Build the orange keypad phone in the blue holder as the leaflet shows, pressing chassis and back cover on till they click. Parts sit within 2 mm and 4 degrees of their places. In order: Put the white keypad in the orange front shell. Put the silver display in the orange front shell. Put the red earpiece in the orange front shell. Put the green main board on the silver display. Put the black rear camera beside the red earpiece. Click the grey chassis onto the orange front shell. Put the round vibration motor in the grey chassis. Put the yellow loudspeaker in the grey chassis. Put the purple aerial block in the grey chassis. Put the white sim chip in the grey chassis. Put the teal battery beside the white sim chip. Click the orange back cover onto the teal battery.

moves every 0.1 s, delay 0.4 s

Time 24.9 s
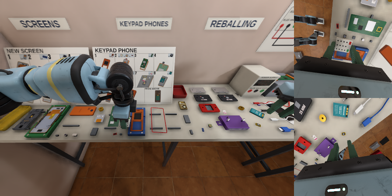C544 R632584313500600500588500452028e645539237 L483593310494600500501500600047e410538294 E500544

L500511500
hold
hold
hold
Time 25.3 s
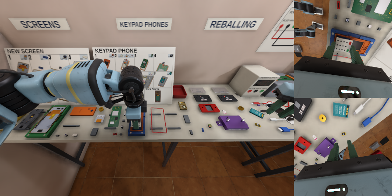C544 R632584313500600500588500452028e645539237 L490598311499600500499500600047e414542296 E500544

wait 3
L501503500501500500500
L502505499502500500500
L501505498
hold
L500501500
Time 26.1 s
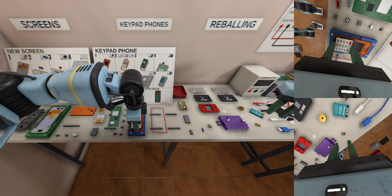C544 R632584313500600500588500452028e645539237 L490600311500600500499500600047e414542296 E500544

hold
hold
hold
hold
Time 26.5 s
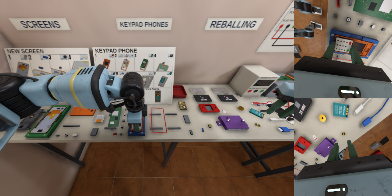C544 R632584313500600500588500452028e645539237 L490601310500600501499499600047e414543296 E500544

hold
L501499501500501500500
hold
L500500500
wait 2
L500501500
hold
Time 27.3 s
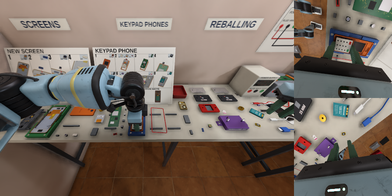C544 R632584313500600500588500452028e645539237 L491601310500600501500499600047e414543296 E500544

hold
hold
L500500500500500500510
L500500500500500500505
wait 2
L500496500
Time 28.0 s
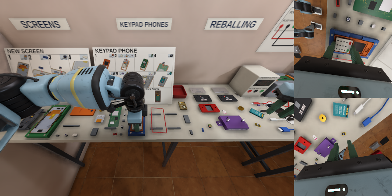C544 R632584313500600500588500452028e645539237 L491601310500600501500499600047e414543296 E500544

L499489500
L494484501500500500504
L486482503
L475486506
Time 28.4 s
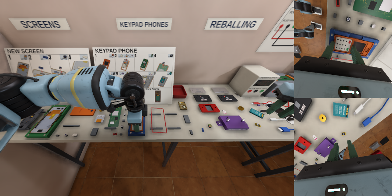C544 R632584313500600500588500452028e645539237 L491601310500600501500499600052e414543296 E500544

L463493508500499500500
L455499509
L450500510499499500500
L449500511e460499477
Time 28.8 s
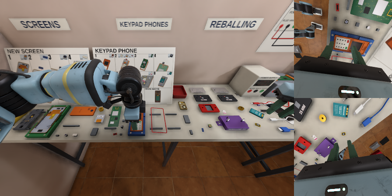C544 R632584313500600500588500452028e645539237 L486594311500600502500498600056e409539294 E500544

L449500511
L452500510500499500500
L457500509
L467504507
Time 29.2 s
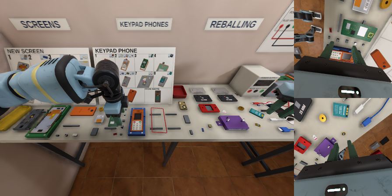C544 R632584313500600500588500452028e645539237 L466593315500600501498499600056e392540285 E500544

L479511505
L489517503
L496518501
L499513500
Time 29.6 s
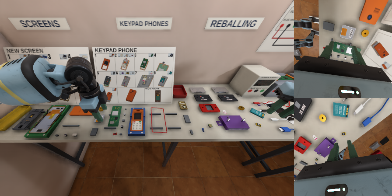C544 R632584313500600500588500452028e645539237 L447593319500600501497499600056e381541276 E500544

L500506500
hold
L500500500
hold
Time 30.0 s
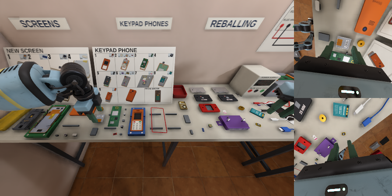C544 R632584313500600500588500452028e645539237 L442600320500600500498500600056e379544275 E500544

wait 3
L500504501
L500508501
L500508501
L500505500
L500503500
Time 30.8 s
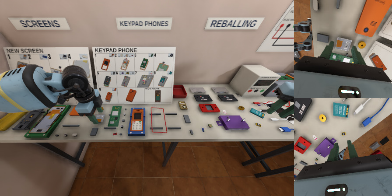C544 R632584313500600500588500452028e645539237 L442601320500600501498499600056e379544275 E500544

hold
hold
L500500500499501500485
hold
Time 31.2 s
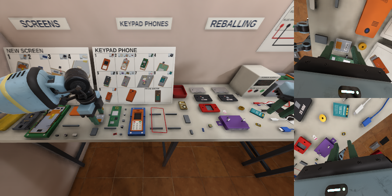C544 R632584313500600500588500452028e645539237 L442604321500600501498499600056e379545275 E500544

L500500500500500500500
hold
L500498500
L500492500500500500494e500493500
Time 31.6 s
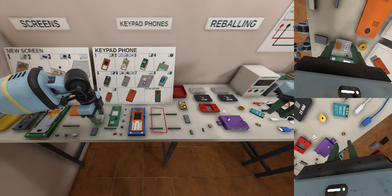C544 R632584313500600500588500452028e645539237 L442604321500600500498500600049e379545275 E500544

L502484500
L508478500
L516476501
L528482502
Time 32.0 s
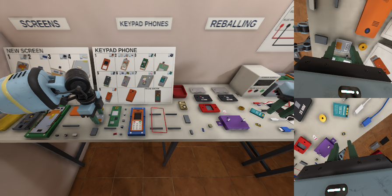C544 R632584313500600500588500452028e645539237 L442603321500600500498500600045e379544275 E500544

L539491502
L547498502
L551500503500501500500e538495525
L553500503
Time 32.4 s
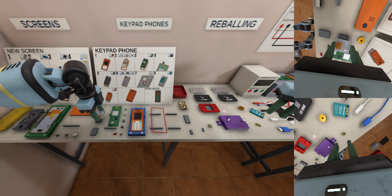C544 R632584313500600500588500452028e645539237 L447594321500600500498500600045e384540279 E500544

L552500503
L547500503
L539501502
L527507501
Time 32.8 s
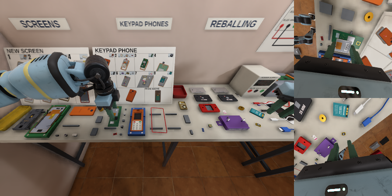C544 R632584313500600500588500452028e645539237 L468593322499600500499500600045e400539290 E500544

L516514501
L507518501
L502517500
L500510500
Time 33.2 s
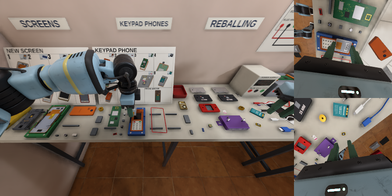C544 R632584313500600500588500452028e645539237 L487593323499600500499500600045e415540296 E500544

hold
hold
hold
hold
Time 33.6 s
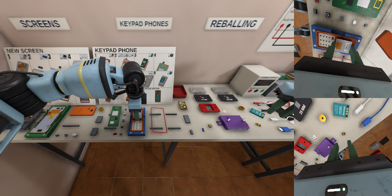C544 R632584313500600500588500452028e645539237 L490600323500600500499500600045e417543296 E500544

hold
hold
L500502500
L500503500
L500503500
L500503500
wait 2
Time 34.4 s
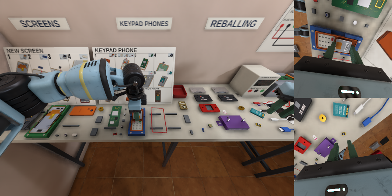C544 R632584313500600500588500452028e645539237 L490601323500600500499500600045e417543296 E500544

hold
hold
hold
L500500500
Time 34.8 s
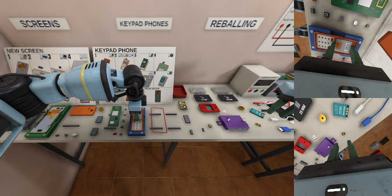C544 R632584313500600500588500452028e645539237 L490602323500600500499500600045e417544296 E500544

L500500500500500500510
L500500500500500500505
L500498500
L500492500
L499484499500498500472
L497480497500493500500
L494481495500486500500
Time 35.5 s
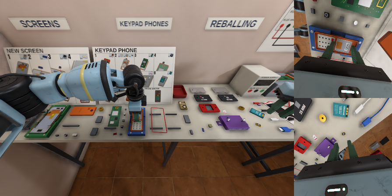C544 R632584313500600500588500452028e645539237 L490602323500600500499500600050e417544296 E500544

L490488491500477500500
L486496488500470500500e482494494
L483500486500466500500
L482501485500463500500
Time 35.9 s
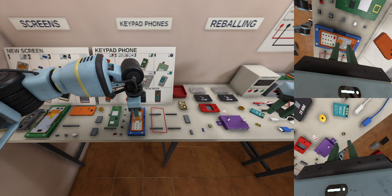C544 R632584313500600500588500452028e645539237 L488594322500600500488500599022e415540296 E500544

L483500485499462500500
L483500485499463500500
L482500485500463500500
L482500485500462500500
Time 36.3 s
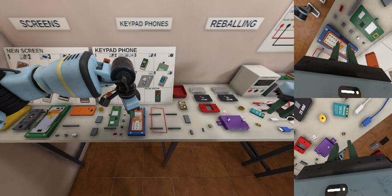C544 R632584313500600500588500452028e645539237 L481593316500600501442499581022e407538293 E500544

L483500485499462500500e482496490
L483500485499463500500e484496490
L485500486500467500500e484497490
L487502489500472500500
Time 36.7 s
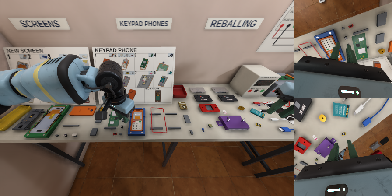C544 R632584313500600500588500452028e645539237 L474593310500600501407500538022e398538289 E500544

L491509492499479500500
L494517495499487500500
L497520498
L499517500
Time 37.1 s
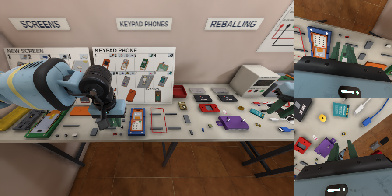C544 R632584313500600500588500452028e645539237 L467594304500600501401500489022e391537285 E500544

L500510500
L500504500
hold
hold
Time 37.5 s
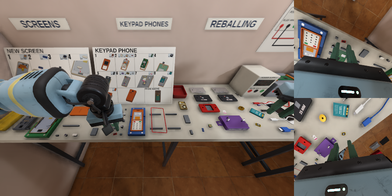C544 R632584313500600500588500452028e645539237 L466601303500600500403500477022e390542284 E500544

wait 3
L500506501500500501500
L499512502
L499511501
L499506500
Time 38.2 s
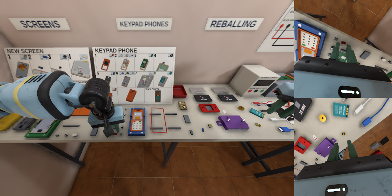C544 R632584313500600500588500452028e645539237 L466602303500600500403500478022e390542284 E500544

hold
L500500500501501500490
hold
L500500500500500500500
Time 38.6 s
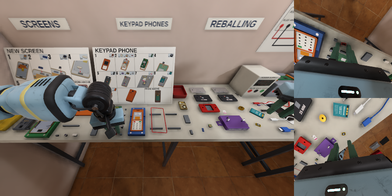C544 R632584313500600500588500452028e645539237 L465606303499600500403499478022e390544284 E500544

L500500500500500500494
L500500500500500500500
hold
L500499500
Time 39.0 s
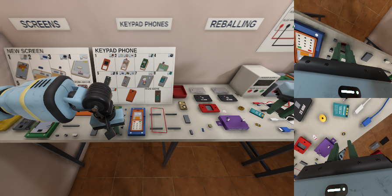C544 R632584313500600500588500452028e645539237 L465606303499600501402500478015e390544284 E500544

L500491500
L501482500500501500500
L502475501500505500500e503483501
L503473503500510500500e502484501
L505480505500519500500e506491503
L507491507500527500500e509496505
L508497509500532500500
